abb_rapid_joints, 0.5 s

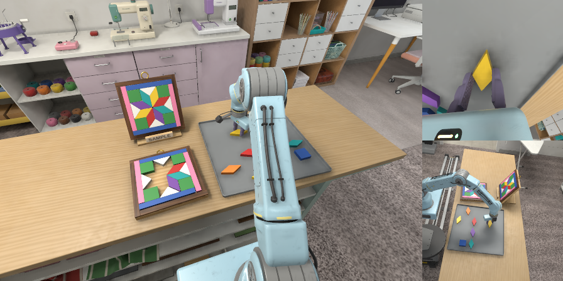R joints 14 51 -2 79 -13 59 39, 653 -157 886, 0 0 -100, 95 32 0, 34. Torso joints 516. Base. Head -17 45. Camera 18 161 1507, 68 -21 -71, -29 -96 0
MoveAbsJ [13.7,50.8,-2.1,78.6,-13.4,59.0,39.2], vmax, fine, tool0;
g_MoveTo 34.0;
Set_torso [516.5];
Set_base [0.0,0.0,0.0];
Set_head [-17.0,44.9];

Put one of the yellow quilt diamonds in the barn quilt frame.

MoveAbsJ [13.3,48.7,-2.4,78.4,-14.4,61.9,38.1], vmax, fine, tool0;
g_MoveTo 23.7;
Set_base [0.0,0.1,0.0];
